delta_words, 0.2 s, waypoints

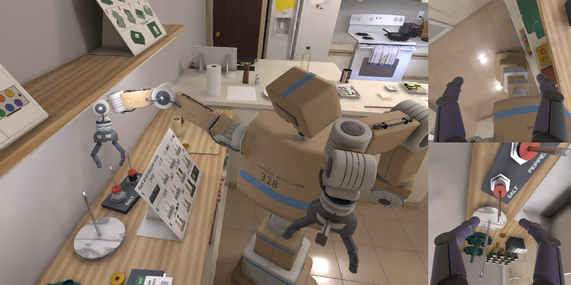R -431 684 848, 6 94 -33, 98 0 19, 70, tips 0 -43 146, 0 43 147. L 239 527 348, 0 100 0, -83 0 55, 126, tips 0 75 146, 0 -74 147. Base. Camera 902, 0 56 83, 100 -1 0

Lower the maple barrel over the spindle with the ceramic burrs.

R right 17 up 10 away 39 cw 7 open 1t500500500i500500500 L right 0 tipaway 0 B500500500
